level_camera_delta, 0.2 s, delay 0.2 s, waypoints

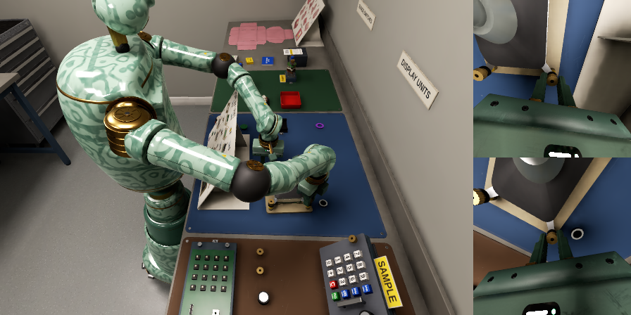R 211 789 554, 0 100 0, 71 0 71, 20. L 79 789 721, 0 100 0, -99 0 14, 21. Base. Camera 848, -4 71 70, 100 5 0

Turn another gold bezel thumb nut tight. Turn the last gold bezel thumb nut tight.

R500500500500558500490 L500500500500542500490 B500500500
